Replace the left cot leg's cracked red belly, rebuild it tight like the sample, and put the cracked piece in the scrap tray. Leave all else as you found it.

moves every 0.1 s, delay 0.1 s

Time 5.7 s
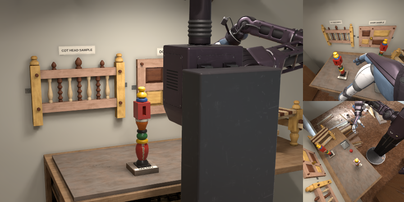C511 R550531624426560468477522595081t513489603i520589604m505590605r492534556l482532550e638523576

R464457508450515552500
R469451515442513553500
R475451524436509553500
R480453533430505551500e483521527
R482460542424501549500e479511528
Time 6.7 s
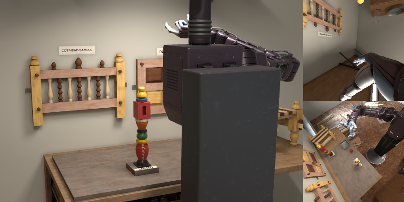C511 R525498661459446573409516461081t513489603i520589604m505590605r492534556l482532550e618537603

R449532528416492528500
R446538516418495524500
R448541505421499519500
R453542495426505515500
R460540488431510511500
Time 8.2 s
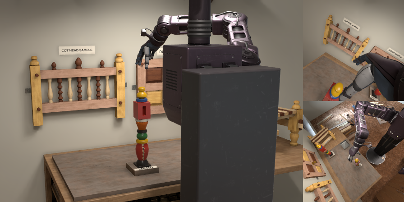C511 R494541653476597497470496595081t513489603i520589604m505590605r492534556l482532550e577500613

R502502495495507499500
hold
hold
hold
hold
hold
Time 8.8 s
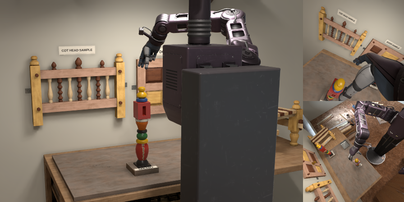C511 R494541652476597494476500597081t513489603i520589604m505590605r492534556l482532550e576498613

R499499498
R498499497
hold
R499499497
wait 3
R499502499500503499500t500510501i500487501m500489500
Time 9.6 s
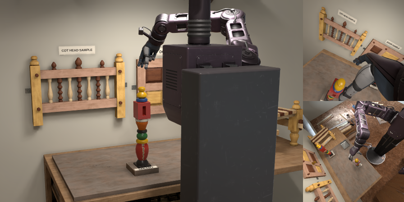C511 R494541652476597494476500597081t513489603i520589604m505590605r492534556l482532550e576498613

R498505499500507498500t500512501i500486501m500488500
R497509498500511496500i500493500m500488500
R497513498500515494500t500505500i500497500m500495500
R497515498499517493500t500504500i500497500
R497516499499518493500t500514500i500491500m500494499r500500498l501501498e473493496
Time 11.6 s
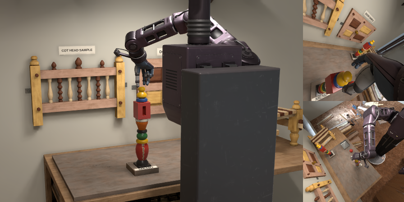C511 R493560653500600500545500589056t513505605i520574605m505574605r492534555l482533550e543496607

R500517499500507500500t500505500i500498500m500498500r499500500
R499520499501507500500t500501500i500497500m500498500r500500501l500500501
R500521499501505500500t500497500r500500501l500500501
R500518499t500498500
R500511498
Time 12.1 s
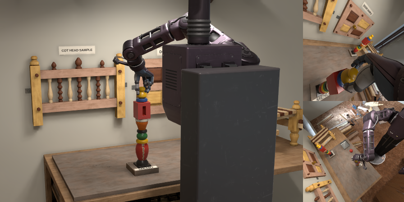C511 R493570653500600500553500585048t513509605i520570605m505570605r492534556l482533550e540502608

R500504498500500500500
R500500498
Rt500505500i500495500m500495500
hold
Ri500495500m500495500
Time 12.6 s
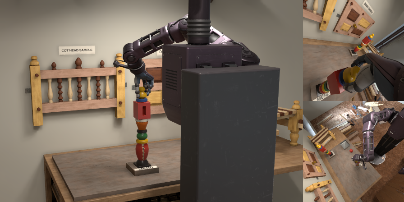C511 R493571653500600500553500585042t512512605i520566605m505567605r492534556l482533550e540502609

Rt500499500i500495500m500495500
Ri500495500m500495500
Ri500494500m500495500
Ri500500499m500495500
R499499498t501507499i500497499m500498499
Rt502521496i499491498m500493497r500500498l500500498
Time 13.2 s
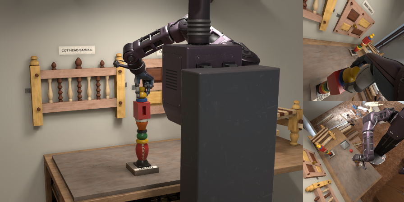C511 R493571653500600500553500585038t513510605i520561605m505560605r492534556l482533550e540502609

Rt502528494i499486497m500490496l501500498
Rt502525494m500489496r500500497l501500498
Rt502526494i498485497m500487496l501500498
Rr500500498
Rr500500498l500500498
hold
Rm499488496r500500498l500500498
R500499498500499500500
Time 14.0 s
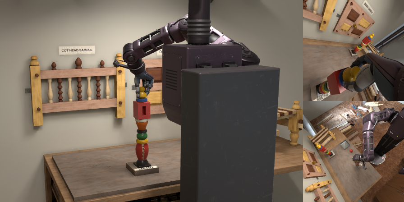C511 R493571653500600500553500585035t513513605i520560606m505560605r492534551l482533546e539502609

R500499498500498500500r500500498l500501498
R499499498500496500500
R499499498500495500500
R499499498500495500500r500501499l500501499
R500499498500494500500t501528493i499485496
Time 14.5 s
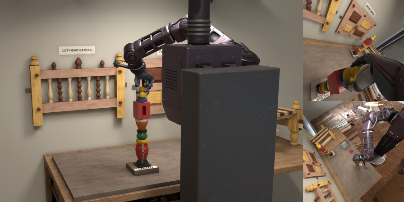C511 R493571653500600500548500588034t514513605i520560606m504559605r492534548l482534544e541502609

R499499498500492500500t501531491i498483495m500486495e505495499
R499499498500490500500t501535489i498481494m500485494r500501499
R499499499500488500500t501536488m500484494
R500499499500488500500
R500499498500490500500r499501499
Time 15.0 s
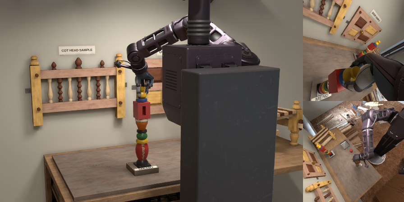C511 R493571653500600500533500594034t513513605i520560606m504559605r492535547l482535543e544500609

R499499498500494500500
hold
hold
hold
R500500498500488500500e513503506
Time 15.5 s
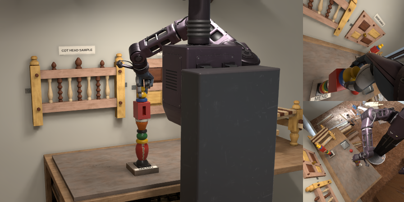C511 R492571653500600500528500596034t512513605i521560606m505559605r491536547l482535543e546500610

R500500498500475500500
R500500498500459500500e541510515
R500500498500448500500
R499500499500442500500
R499500498500441500500
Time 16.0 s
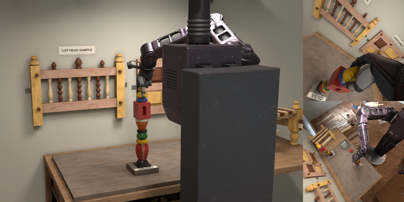C511 R492571653500600500461500592034t512513605i521560606m505559605r491536547l482535543e564504615

R499499498500445500500
R499499498500451501500
R499500499500454501500e513525506
R499500498500454500500
R499499498500452500500
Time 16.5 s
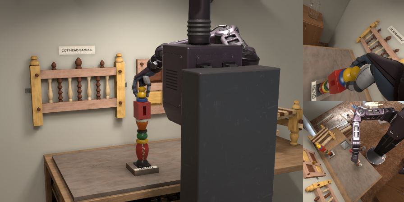C511 R492571653500600500405500531034t512513605i521560606m505559605r491536547l482535543e573515619

R500500498500448500500
R500500498500444500500t503531491i497483495m500486494
R499499496501458501500t501513498i499493499m500494498
R499500496501479501500t500499500i500501500m500501500
Rt500497500i501503500m500503500
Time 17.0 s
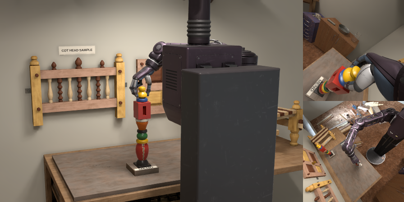C511 R492571652499600500408499462036t512512605i520561606m505560605r491536547l482535543e562528620

Rt500496500i500504500m500504500
R500499499500500499500t500494500i500509500m500509500r500499503l500500501
R499499499t500497500i499507500m501508500l500498505
Rt500501500i499504500r500499506l500499503
Rm501501500r500500504
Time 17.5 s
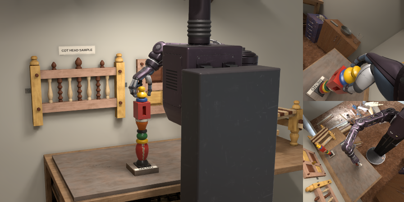C511 R492571652500600499408500461050t512507605i520570606m505570605r491534551l481533546e562528620

Ri500499500m500499500r500500502l501500501
Rr500500502
Rl500500501
Rr500500502l500500501
Rl500500501
R499500498500501500500l500500501
R499499498500503500500r500499501l500500501
R499499499500512500500e514493499
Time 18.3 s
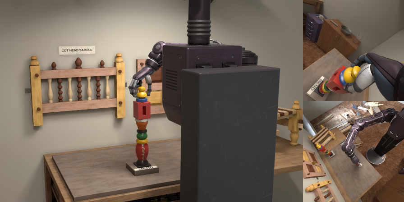C511 R492571652500600500408500462048t512509605i520569606m505570605r491534555l482533548e562527620

R499499499501532499500l501500501
R500499499501548499500
R500498498500552501500e526463494
R500498498500550502500
R499499498500547501500
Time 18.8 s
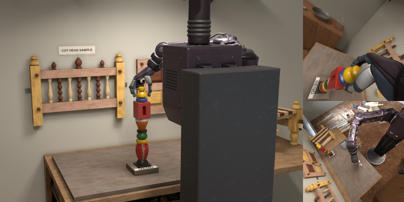C511 R492571653501600500403501523048t512509605i520569606m505570605r491533556l482533549e573513618

R498500498499546500500e488466490
R499499499499547500500e486484495
R500499500500553500500e481495498
R500499500501558501500
R499499500501561501500e457493493
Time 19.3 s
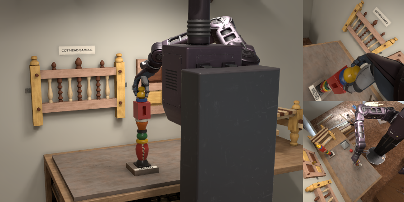C511 R493571653501600499451501587048t512509605i520569606m505570605r491533556l482533549e564504616

R498499499500562500500t500505500i500496500m500495500e448492488
R499499498500562500500
R500499497500557500500t500505500i500495500m500495500e448503486
R500500497500537500500i500498499m500499499
R500499498500510499500t501513498i499494499m500495499r500501498l500500499
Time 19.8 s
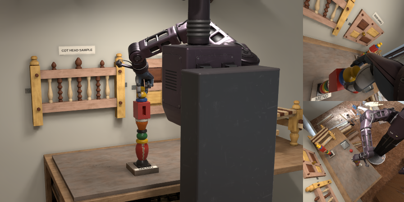C511 R492571653499600500546500589039t512513605i520565606m505564605r491533556l482533549e542503610

R500500499500478499500t503526493i499488497m500489496r500500497l500500498e516493503
R501499499500454500500t504533489i499483496m500485495
R500499498500441500500t502529491i499485497m500487496r500500498l501500498e553500515
R500499498500438500500i498483496m500485496r500500498l501500498
R499499499500438500500t500523494i498486497m500488497r500500498
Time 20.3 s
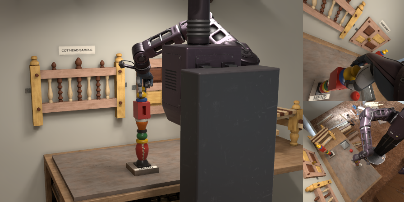C511 R492571653500600500494500600034t514516604i521563605m505563605r492534553l482533547e558503614

R498499499500439500500t499517496i499490498m500491498r500500498l500500498
R498499498500444501500t499513498i499492499m500494499r500500498
R498499498500449501500t499509498i499494499m500495499r500500498l500500498
R499499499500452501500t499506499i499496500m500497500r500501498l500501499e514527507
R499499499500453501500t499505500i499497500m500498500r500501499
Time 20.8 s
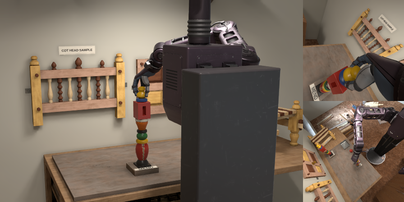C511 R492570652501600500415501553036t512514605i520563605m505563605r492533549l482534544e573513618

R499499498501453501500t500508499i499496499m500496499r500502500
R499500497501449500500t500513498i499494499m500495499r500501500
R499500497501444500500t500511498i500495499r500501499e464526503
R499499497500457500500t500504500i500498500m500498500
R499499497500480501500t500499500i500501500m500501500r500499500
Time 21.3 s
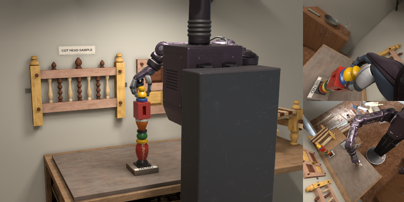C511 R492570652500600500404500472036t513514605i520563605m505563605r492535548l482534544e563526620

R500499498501513500500t500497500i500503500m500503500
R501500499501540499500t500495500i500505500m500505500
R501499499500553500500t500495500i500505500m500505500r500500502l500500501e533471497
R500498499500552501500t500498500r500498503l500500503e519459493
R498498499500548501500r500500505l500499502
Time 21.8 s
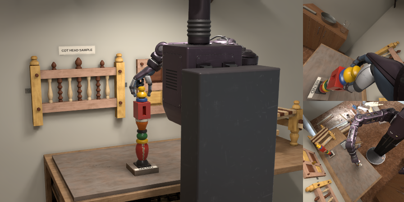C511 R492570653500600500401500514047t513508605i520569605m505568605r492534550l482534545e573517619

R498499498500547500500t500501500l500499502
R499500498499546500500r500501503e488473492
R500500499500549500500l500500501e486491497
R500499500500554501500l500500501
R500498500501559501500l500500501
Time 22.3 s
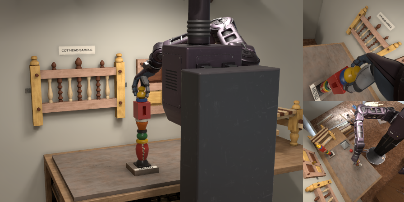C511 R492571652501600500441501581047t513509605i520569605m505569605r492534555l482533547e567506616

R499499499500562500500l500500501e453492492
R499499498500563500500t500504500i500495500m500495500l501499502e446493488
R499499498500562500500e442496484
R500499498500552500500t500505500i500495500m500495500e451500484
R500499497500530499500t500502500i500499500m500499500
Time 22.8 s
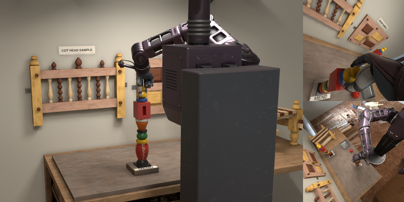C511 R492570653499600500538500592041t513511605i520565605m505565605r492534555l482532550e543503610

Rt501512498i499495499m500495498r500500499l500501499
Rt502525494i499489498m500489496r500500497l500500498
Rt503529491i499486497m499487495
Rt503528492i499485497m499485496l501500498
Rt503525493r500500498l501501498
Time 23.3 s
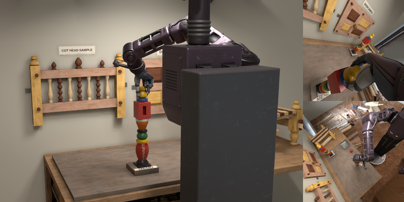C511 R493570653500600500553500585035t512516604i520563605m505563605r492534552l482533548e540503609

R499499499t502522495i498487498m500487497r500500498
Rt502518496i498491499m500491498r500500498l500500498
Rt501514497i499493499m500494498r500500498l500500498
Rt501509499i500495499m500496499r500500498
R500499498500498500500t501507499i500496499m500497499l500501499
R500499499500488500500t501506499i500497499r499501499
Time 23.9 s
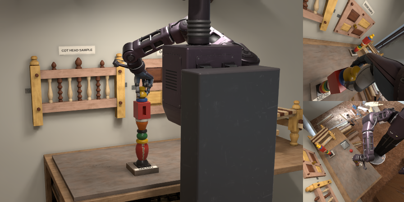C511 R493570653500600500553500585036t512513605i520562605m505562605r492534549l483533544e540503609

R500499499500468500500t500507499r499501500
R499499499500449501500t500511498i499495499m500495499
R499499498500441501500t500517497i499492499m500493498r500501500
R500499498500439500500t500522495i499490498m500490497r500501499
R499499498500438500500l500501499
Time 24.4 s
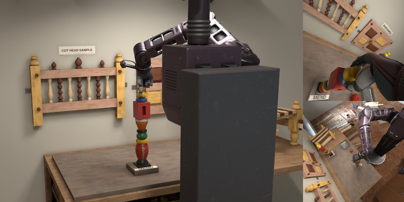C511 R492570653500600500487500599036t513514604i520563605m505562605r492535549l482534544e560502614

R498499498500441500500t500519496m500491498r500501499
R498499498500446501500t500518497r500501499
R499499498500451501500t500516497i499491499m500492498e521523507
R499499498500454501500t500515497i499493499m500493498
R499499498501453500500t499513498i499494499m500494499
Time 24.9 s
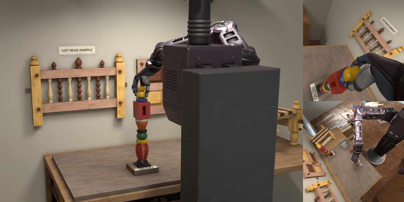C511 R492570653500600499413501549035t513514605i520562605m505562605r492536547l482535543e573513618

R499500498501452500500t499510498i500495499m500496499
R500500498500447500500t499508499i500496499
R499499497500446500500t499506499i500497499m500497499e461523502
R499499496500464501500t500502500i500499500m500499500
R499499497501490501500t500499500i500501500m500501500
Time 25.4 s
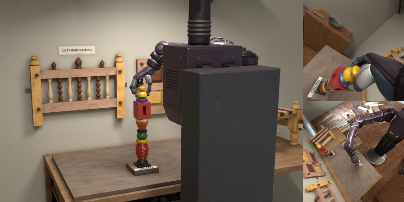C511 R492570652500600499405500468037t512513605i520563605m505562605r492536547l482535543e563526620

R501499499501522499500t500497500i500503500m500503500
R501499500501545499500t500496500i500505500m500505500
R500499499500553500500t501496500i500505500m500506500r500499503l500498502e529467495
R499499498500551501500t500498500l500499502
R498499498500548501500t500501500r500498505l500499505e498450488
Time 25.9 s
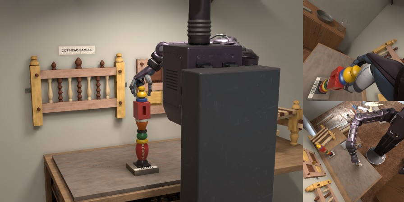C511 R492570653501600500402501519047t513508605i520568605m505568605r492536549l482534544e573515619

R498499498500546501500t500501500r500500503e489458488
R500499499500545500500r500500503e487477493
R501500499499550500500r500500502e484494498
R500499500500556500500l500500501
R499499500500561501500
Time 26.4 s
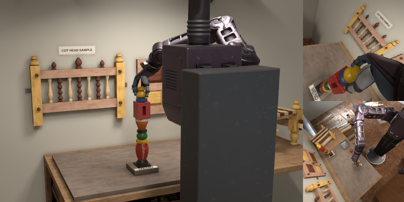C511 R493570653500600499446501584048t513509605i520569605m505570605r492535554l482534549e565504616

R498499499501562500500t500502500i500497500m501497500r500499501l501499501e450493490
R499500498500562500500t500505500i500495500m501495500e446497488
R500499498500561499500i500495500m500495500e444501485
R500499497500544500500t500501500i499500500m500499500
R500500497500519500500t501510499i499497500m500496499r500500499l500500499
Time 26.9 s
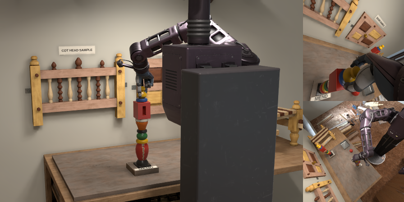C511 R492570653500600500543500590040t512512605i520565605m505565605r492534555l482533550e542503610

R501500499500487500500t502522495i499490499m500491497r500500498l500500498e508493500
R501499500500460499500t503535488i499482496m499483494r500500497
R501499499500444500500t502532489l501500498e548495512
R500499498500439500500t502530490m499483495r500500498l501501498e557510517
R499499498500439500500t501526492i498486497m500486496r500500498
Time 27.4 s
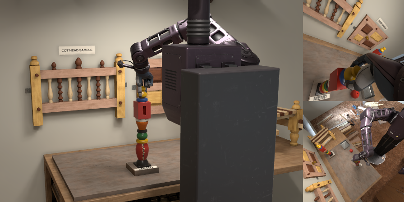C511 R492570653500600500500500600034t514516604i520563605m505564605r492534552l483533547e557502614

R499499498500438500500t500520495i499489498m500489497r500500498l500500498
R498499499500441500500t499514497i499492499m501492498r500500498l500500498
R498499499500447501500t498510498i500494499m500494499r500500498
R499499499500451501500t498507499i500496500m500496500r500501498l500501498e516526507
R499499499500453501500t498506500i500497500m500497500l500501499
